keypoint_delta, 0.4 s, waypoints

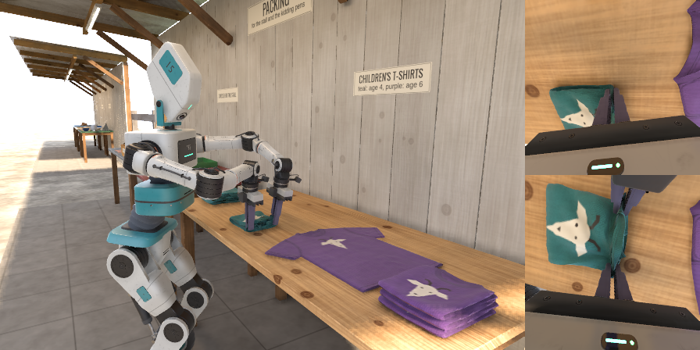R -54 480 1458, -2 99 17, 56 15 -81, 8. L 52 482 1533, -15 99 9, 55 15 -82, 8. Base. Camera 506, 0 18 98, 100 0 0

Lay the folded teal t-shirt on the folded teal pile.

R495467508504501498499500505 L494467508500499507505500500 B500500500
